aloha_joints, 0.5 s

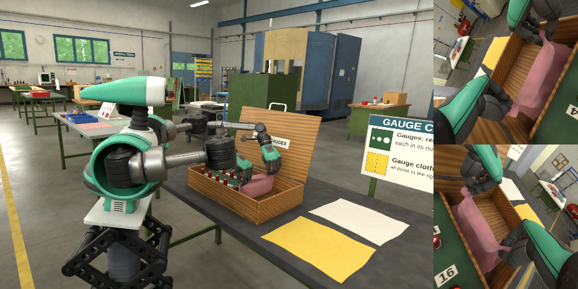R joints 105 -4 -95 86 -116 100 -67, 471 127 115, 0 1 -100, 91 -42 0, 0, tips 16 33 124, 21 47 125, 7 45 125, -13 47 122, -27 49 109. L joints 104 48 -95 73 117 -65 -64, 614 226 121, 17 11 -98, -18 98 8, 0, tips 14 -39 122, 22 -45 124, 3 -46 125, -13 -47 122, -28 -49 110. Torso joints 227. Base. Camera 261 -986 573, 7 97 -25, 100 -7 3
[1.810, 0.843, -1.658, 1.280, 2.035, -1.129, -1.118, 0.00, 0.014, -0.039, 0.122, 0.022, -0.045, 0.124, 0.003, -0.046, 0.125, -0.013, -0.047, 0.122, -0.028, -0.049, 0.110, 1.837, -0.071, -1.661, 1.507, -2.032, 1.742, -1.169, 0.00, 0.016, 0.033, 0.124, 0.021, 0.047, 0.125, 0.007, 0.045, 0.125, -0.013, 0.047, 0.122, -0.027, 0.049, 0.109, 0.227, 0.000, 0.000, 0.000]

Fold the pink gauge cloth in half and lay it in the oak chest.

[1.757, 0.783, -1.639, 1.230, 2.038, -1.066, -1.148, 0.00, 0.018, -0.059, 0.113, 0.019, -0.032, 0.117, 0.005, -0.039, 0.121, -0.013, -0.047, 0.122, -0.028, -0.049, 0.110, 1.829, -0.010, -1.713, 1.537, -2.067, 1.706, -1.187, 0.00, 0.018, 0.057, 0.114, 0.019, 0.032, 0.118, 0.005, 0.039, 0.122, -0.013, 0.048, 0.121, -0.027, 0.049, 0.109, 0.227, 0.000, 0.000, 0.000]
